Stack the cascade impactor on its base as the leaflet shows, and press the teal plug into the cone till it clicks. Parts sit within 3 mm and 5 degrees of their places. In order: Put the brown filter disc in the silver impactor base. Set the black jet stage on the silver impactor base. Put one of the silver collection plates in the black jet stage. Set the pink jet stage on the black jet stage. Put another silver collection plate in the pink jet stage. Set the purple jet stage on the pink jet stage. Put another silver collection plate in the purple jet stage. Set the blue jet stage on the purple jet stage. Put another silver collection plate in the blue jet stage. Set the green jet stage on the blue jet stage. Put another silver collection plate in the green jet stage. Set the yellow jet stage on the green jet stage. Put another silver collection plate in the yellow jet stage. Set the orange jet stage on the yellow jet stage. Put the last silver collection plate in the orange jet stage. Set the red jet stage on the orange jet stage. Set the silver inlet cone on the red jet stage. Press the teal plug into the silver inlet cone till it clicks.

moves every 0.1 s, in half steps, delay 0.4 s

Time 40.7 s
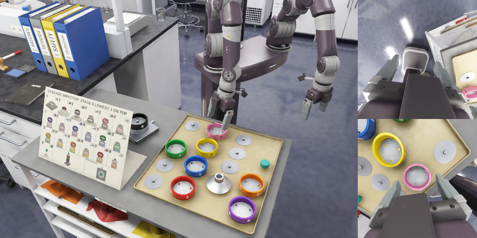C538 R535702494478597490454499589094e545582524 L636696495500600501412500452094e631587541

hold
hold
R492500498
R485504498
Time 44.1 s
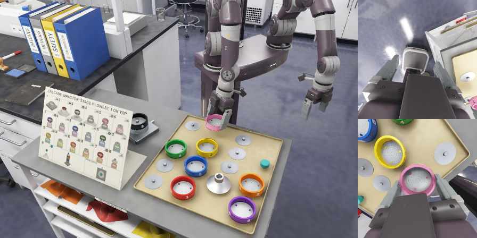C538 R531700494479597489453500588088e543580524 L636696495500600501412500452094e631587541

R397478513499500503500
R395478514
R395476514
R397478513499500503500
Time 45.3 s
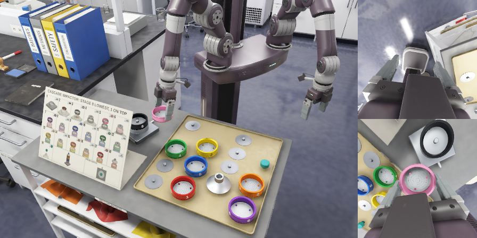C538 R473691501479597489453500589088e507571524 L636696495500600501412500452094e631587541

R409488513
R427504511
R456514509
R480510506
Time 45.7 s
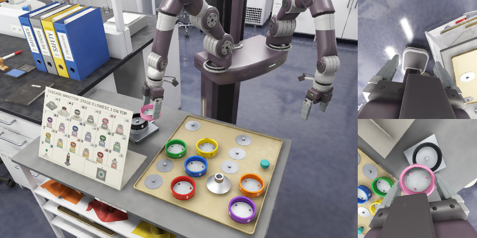C538 R461689503479597489453500588088e502572527 L636696495500600500412500452094e631587542

hold
hold
hold
hold
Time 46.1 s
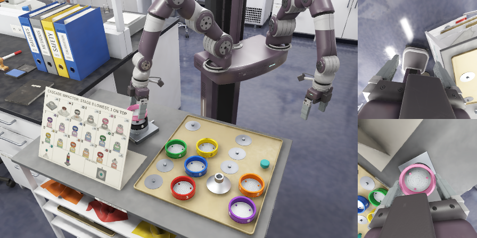C538 R447691504479597489453500588088e494577529 L636696495500600500412500452094e631587542

R501512502
R502526503
R502528503
R501518502
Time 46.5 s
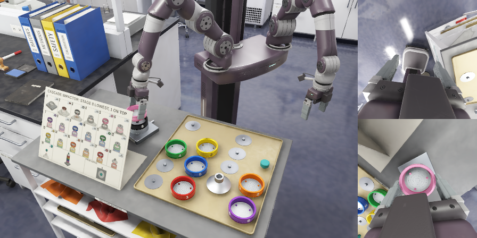C538 R447691504479597489453500588088e494577529 L636696495500600500412500452094e631587542

R502508503
R501506502500500500514
hold
hold
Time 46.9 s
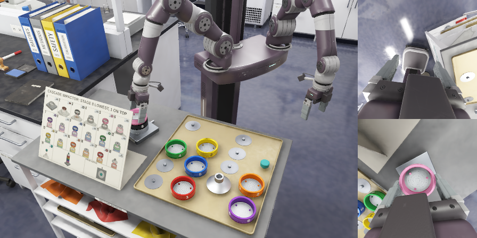C538 R447696504479597489453500588088e491580527 L636696495500600500412500452094e631587542

hold
R502496503500500500500
hold
hold
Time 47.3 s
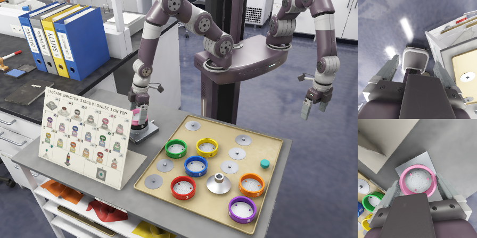C538 R447697504479597489453500588094e490581527 L636696495500600501412500452094e631587542

R501478502
R501454502
R506428501
R515418502502498499460
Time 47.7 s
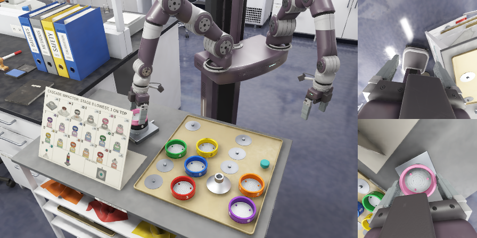C538 R447697505479597489453500588094e490581527 L636696495500600500412500452094e631587542

R546438506504494495460
R579472509506488491460
R596506510505486490474
R599526510507486488500
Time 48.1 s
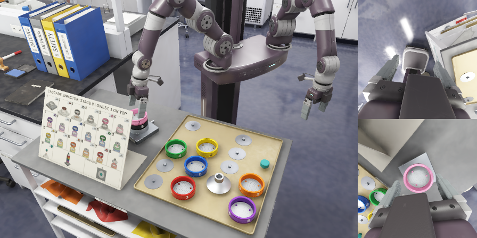C538 R448686504478597489453500588094e495576530 L636696495500600501412500452094e631587542

R598538509508486490500
R596542510506488491500
R596544510505488490500e511514476 Le500498500
R597542512505486490500
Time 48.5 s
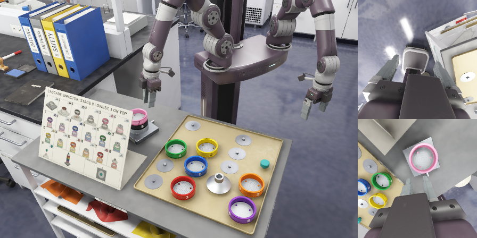C538 R464682506484598491446499584030e505569532 L636696495500600501412500452094e631587542

R597544512507486488500
R595544511505488490500
R592548510505488490500
R582550510505488492500
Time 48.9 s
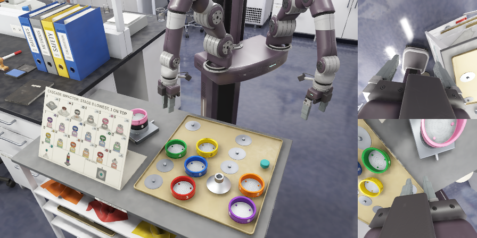C538 R484692507491599495438498579030e508570528 L636696495500600501412500452094e631587541

R559548510504492495500
R534540512
R513522506
hold
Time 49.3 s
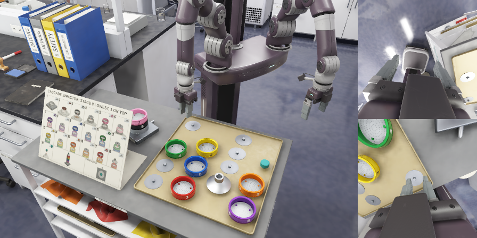C538 R503701508499600499431500572030e511574519 L636696495500600500412500452094e631587541

hold
hold
hold
hold
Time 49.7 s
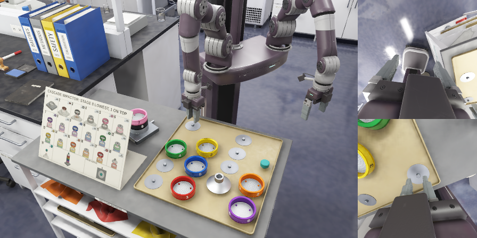C538 R509709509500600501429500571030e510582511 L636696495500600501412500452094e631587541

hold
hold
R500498504
hold
R499498503
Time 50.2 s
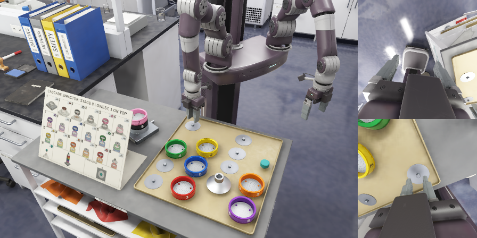C538 R509708509500600500429500571030e510582511 L636696495500600501412500452094e631587541

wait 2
R498514504
R497528502e485530488 Le500498500
R497532502
R499528503
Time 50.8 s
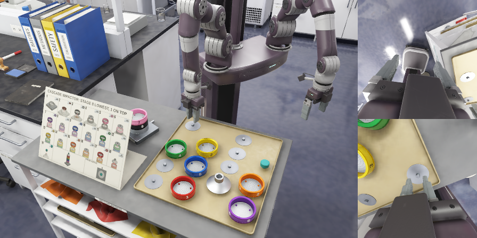C538 R509708510500600500429500571030e510582511 L636696495500600501412500452094e631587541

R502516503
hold
hold
hold
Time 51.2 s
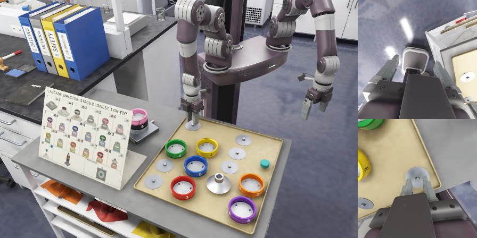C538 R508713510500600500429500571030e508587509 L636696495500600501412500452094e631587541

R499498503500500500477
hold
R501498502
hold
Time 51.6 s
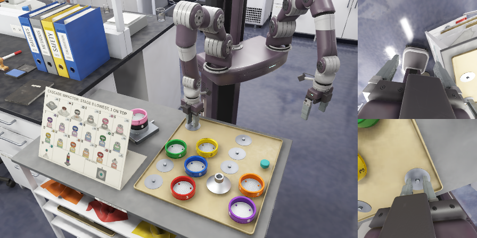C538 R508716510500600500429500571030e507589507 L636696495500600501412500452094e631587541

R501488502
R499472503
R499454503
R499436503
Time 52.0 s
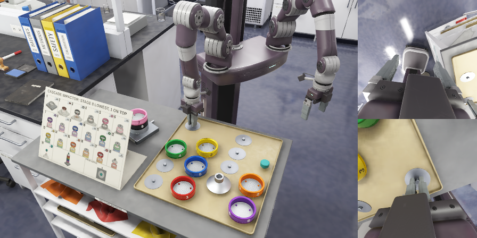C538 R508716510500600500429500571012e507589507 L636696495500600501412500452094e631587541

R499444503
R502472503
R501492502
hold
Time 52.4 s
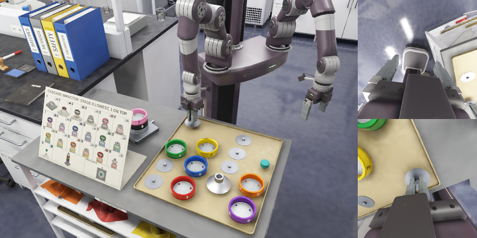C538 R508709510500600500429500571012e509584511 L636696495500600501412500452094e631587541

hold
hold
R502498503
R504498502
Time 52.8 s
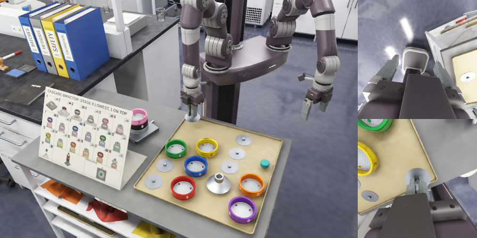C538 R508703510500600500429500571012e513577516 L636696495500600501412500452094e631587541

hold
hold
hold
R497474502
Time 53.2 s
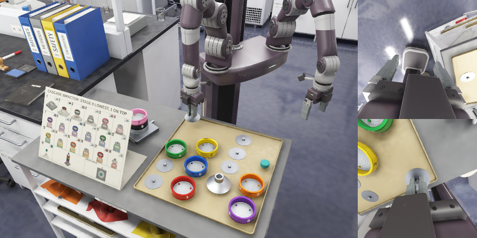C538 R508703510500600500429500571012e513577516 L636696495500600501412500452094e631587541

R487450501500502500500
R457440499500506500500
R424442496500510500500
R400456492500514500500
R391474493501516502500
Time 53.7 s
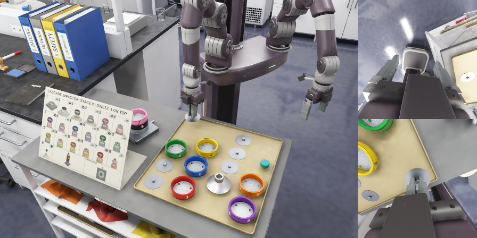C538 R509703510500600500429500571012e514575518 L636696495500600501412500452094e631587541

R387484494502516503500
R386488492502516503500
R387488494501516502500
R387488494501516502500
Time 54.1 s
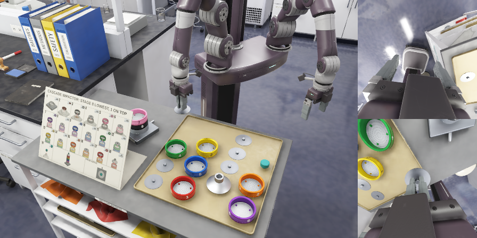C538 R494690508501600499434501575012e514569528 L636696495500600501412500452094e631587541

R389492493499516503500
R396498493499516503500
R422510497499512503500
R452520500499506503500
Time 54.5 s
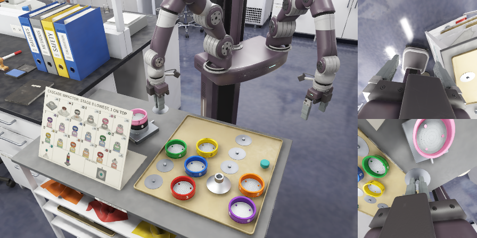C538 R471687507501600500444500583012e503573529 L636696495500600501412500452094e631587541

R479516501
R496504500
hold
hold
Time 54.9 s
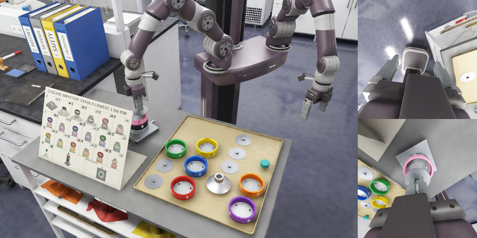C538 R450687505501600500453500588012e492581528 L636696495500600500412500452094e631587541

hold
hold
hold
R501512502
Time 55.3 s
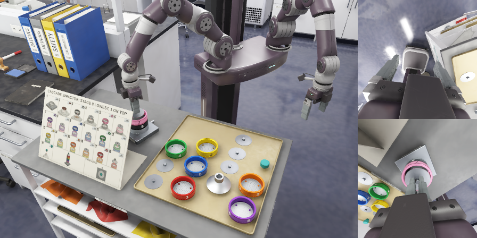C538 R447689505500600500453500588012e490583527 L636696495500600500412500452094e631587541

R502526499
R502530499
R501526502
R502516503
R502504503500500500514
hold
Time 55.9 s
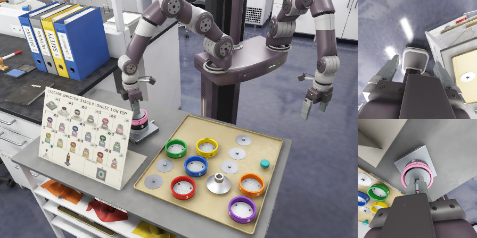C538 R447692504500600500453500588012e489585527 L636696495500600500412500452094e631587541

hold
hold
R501498502
hold
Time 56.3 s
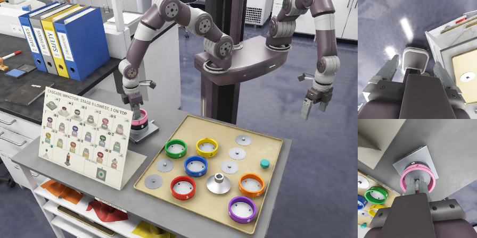C538 R447696504500600500453500588012e487587526 L636696495500600500412500452094e631587541

hold
R501476502
R503452498
R523446476497494502500
R545454452495488503540
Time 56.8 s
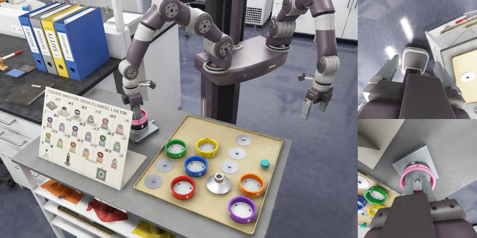C538 R447696504500600500453500588026e487587526 L636696495500600500412500452094e631587541

R561474433495484503540
R569494423493482504540
R572506419493480504532
R571510422492480503500
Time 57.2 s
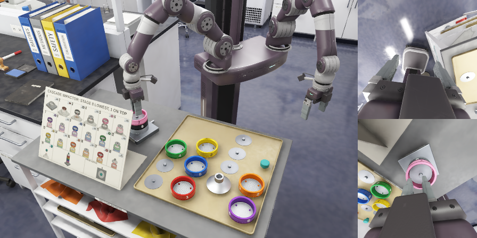C538 R450687501499600499450501587026e492582526 L636696496500600500412500452094e631587541

R571510422490480504500
R571510422490480504500
R573510421490480504500
R573510421490480504500
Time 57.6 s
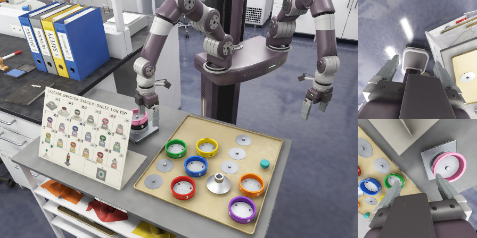C538 R465687484496600495439502579094e501579520 L636696495500600501412500452094e631587541

R573510421490480504500
R573510421492480503500
R571510422492480503500
R571510422490480504500
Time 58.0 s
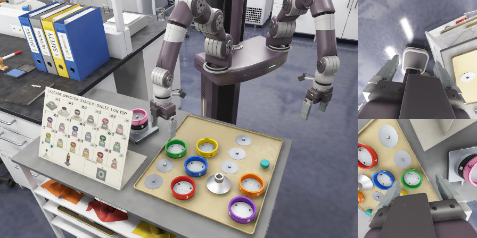C538 R478689469494599490430503571094e509580512 L636696495500600500412500452094e631587541

R573512421490480504500
R574510419490480504500
R574510419492480505500
R573510421492480505500
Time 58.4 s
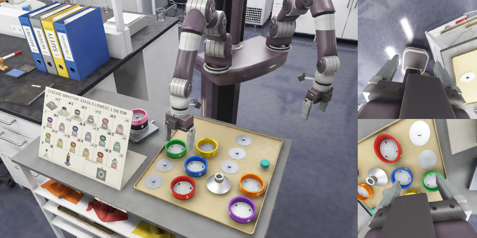C538 R495692450493598483419504558094e517583503 L636696495500600500412500452094e631587541

R573512421490480504500
R572510419490480504500
R573510421492480503500
R573510421490480504500
